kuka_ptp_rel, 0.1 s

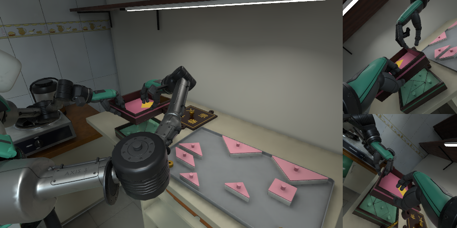R joints 107 42 -83 77 143 -65 -60, 569 -53 214, 0 42 -91, 1 91 42, 27, tips 15 26 124, 24 68 125, 6 67 125, -10 40 66, -21 39 60. L joints 68 36 -51 136 21 -96 59, 495 49 170, 43 -7 -90, -89 13 -43, 1, tips 16 -38 123, 21 -56 125, 4 -52 125, -12 -50 122, -27 -56 108. Torso joints 186. Base. Camera 156 -640 529, 60 66 -46, 73 -68 -3

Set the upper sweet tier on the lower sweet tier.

R: PTP_REL {A1 -0.72, A2 -1.01, A3 0.32, A4 -1.43, A5 0.31, A6 -1.38, A7 -1.58}
R: GRIP(27.2)
L: PTP_REL {A1 0.03, A2 -0.04, A3 -0.02, A4 0.01, A5 -0.02, A6 -0.05, A7 0.01}
L: GRIP(0.0)
